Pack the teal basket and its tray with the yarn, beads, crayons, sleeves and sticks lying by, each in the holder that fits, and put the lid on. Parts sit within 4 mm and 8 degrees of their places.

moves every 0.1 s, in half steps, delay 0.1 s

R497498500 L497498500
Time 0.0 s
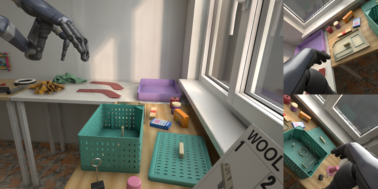C518 R444511368500600500599500516096t515488623i521606624m504606625r487607622l472604602e387503305 L411526480500600500401500484096t515512623i521394624m504394625r487393622l472396602e337521518

B502500500
B509501500
L500500500 B518503500
B527505500
L506504502 B534506500
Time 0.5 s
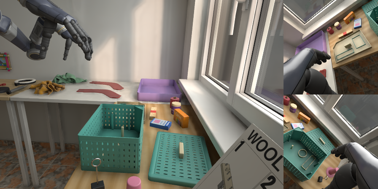C518 R452511370500600500599500516096t515488623i521606624m504606625r487607622l472604602e394502308 L419526483500600500401500484096t515512623i521394624m504394625r487393622l472396602e344521520

B541507500
B547507500
B551508500
B554509500
B555509500
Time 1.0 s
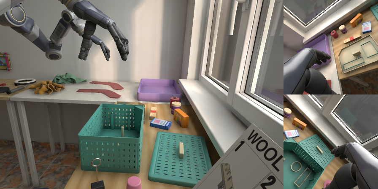C518 R479511379500600500599500516096t515488623i521606624m504606625r487607622l472604602e419502316 L446526491500600500401500484096t515512623i521394624m504394625r487393622l472396602e369521528

B556509500
B555508500
B552508500
B548508500
B543507500
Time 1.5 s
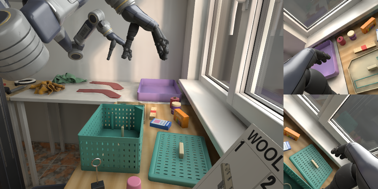C518 R506511389500600500599500516096t515488623i521606624m504606625r487607622l472604602e447502325 L473526501500600500401500484096t515512623i521394624m504394625r487393622l472396602e397521537

B537506500
B529505500
B521503500
R494498498 B512502500
hold
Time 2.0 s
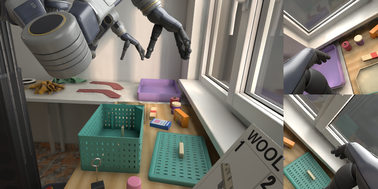C518 R518511393500600500599500516096t515488623i521606624m504606625r487607622l472604602e460502330 L485527505500600500401500484096t515512623i521394624m504394625r487393622l472396602e410521542

hold
hold
hold
hold
hold
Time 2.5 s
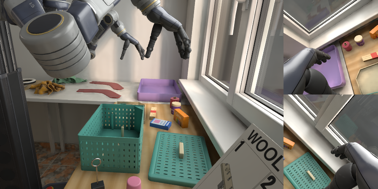C518 R517511392500600500599500516096t515488623i521606624m504606625r487607622l472604602e460502330 L484526504500600500401500484096t515512623i521394624m504394625r487393622l472396602e410521542

hold
hold
R496498499 L496498499
hold
Li501500500r500513502l500503502
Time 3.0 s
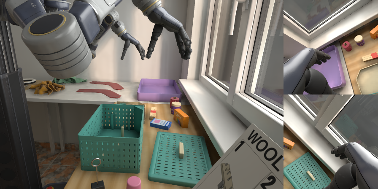C518 R517511392500600500599500516096t515488623i521606624m504606625r487607622l472604602e460503330 L484526505500600500401500484096t515512623i521394624m504394625r487393622l472396602e411521542

Li502500500m501500500r500540494l502524507
Li502500500m502500500r502561468l506556494
Lr503551450l507561465
Lr502524457l504537454
Lr501505478l501509465
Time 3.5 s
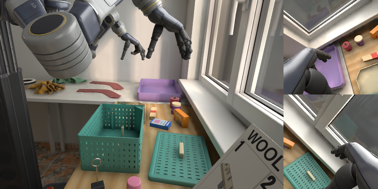C518 R518511392500600500599500516096t515488623i521606624m504606625r487607622l472604602e460503330 L485526504500600500401500484096t515512623i523394624m506394625r490460577l479463575e411521542

Ll500500488
Lt500499501i501503501m500502500r500499494l501499495
L511508499500498500500t500490501i501508501m500510500
L531520497501494498500t500489501m500512500
L555536496500490497500t500492501i500505500m500505500
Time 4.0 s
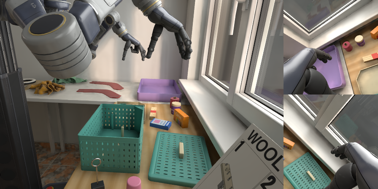C518 R517511392500600500599500516096t515488623i521606624m504606625r487607622l472604602e460503330 L488529504500600500402500482087t515504624i524402626m506402625r490459566l479461560e412522541

L575550494501484496500t500496500i500504500m500504500
L586558493502480494500t500494501l500500499e543508476
L590560492502478494500t500499500i500501500m500501500l500500499e549504473
L590558492501476493500i500501500m500501500l501500500e552504468
L589558493502476491500l500500501e555502465
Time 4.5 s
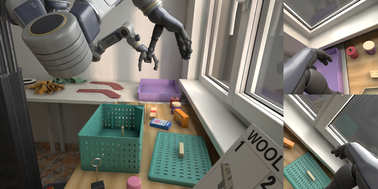C518 R518511392500600500599500516096t515488623i521606624m504606625r487607622l472604602e460502330 L514545502504600502408504462079t515500625i524406625m506406625r490459566l479461559e424523534

L589560493504476493500e559498460
L589560493504476493500e563494456
L589560493504476493500e564490451
L589560493504476493500e566486443
L583560494502478494500e563482440
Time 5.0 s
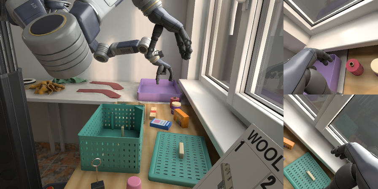C518 R518511392500600500599500516096t515488623i521606624m504606625r487607622l472604602e460502330 L538562501508600506418510443079t515500624i524406625m506406625r490459566l478461560e441521522

L575558494502482494500
L552548497501488496500
L525536498501494496500
L507522501
L500508500
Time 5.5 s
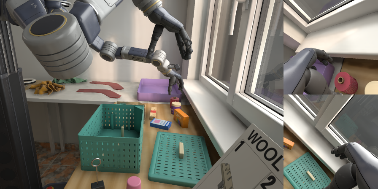C518 R518511392500600500599500516096t515488623i521606624m504606625r487607622l472604602e460503330 L548573500509599508423512437079t515500624i524406625m506406625r490459566l478461560e449519511

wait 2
L499498502
hold
L496498502
L495496503
hold
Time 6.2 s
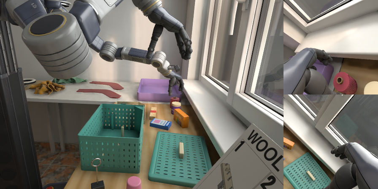C518 R518511392500600500599500516096t515488623i521606624m504606625r487607622l472604602e460503330 L548573500510599508423513437079t515500624i524406625m506406625r490459566l478461560e449519511

L497498500
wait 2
L498516499t500495500i500505500m500505500
L498532499
L497542500t500495500i500505500m500505500
L499544502t500495500i500505500m500505500
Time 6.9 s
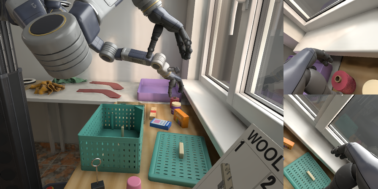C518 R518511392500600500599500516096t515488623i521606624m504606625r487607622l472604602e460503330 L548577500510599508423512437070t515496624i524410625m506411625r490459566l478461560e449520509

L497540500t500495500i500505500m501505500
L497528500t500496500i500505500m501505500
L497512500t500496500i500505500m500505500
L497502500t500496500i500505500m500505500
Lt500496500i500505500m500505500
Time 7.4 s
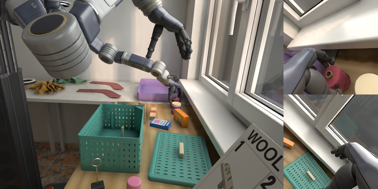C518 R518511392500600500599500516096t515488623i521606624m504606625r487607622l472604602e460503330 L548585500510599508423512437057t515490624i524418625m506418625r490459566l478461560e449522507

Lt500496500i500505500m500505500
Lt500496500i500505500m500505500
Lt500496500i500505500m500505500
Lt500501500i500505500m500501500
Lt500498500i500501500m500501500
